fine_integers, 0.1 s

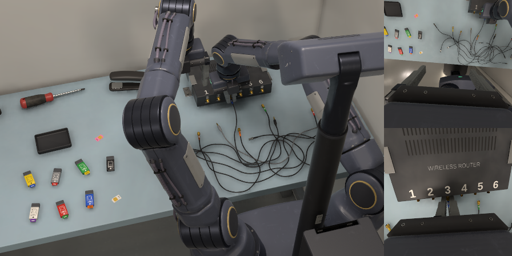R 604 -16 35, 11 -11 -99, 0 -99 11, 7. L 393 184 347, 0 0 -100, 0 -100 0, 110. Camera -687 410 1446, 64 -15 -75, -24 -97 -1
60383,-1641,3484,30266,113,1697,725,39266,18350,34690,-31413,-13,38,11000

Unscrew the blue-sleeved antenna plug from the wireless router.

60167,-1492,3458,28545,253,1545,23,39233,18343,34696,-31414,-14,15,11000
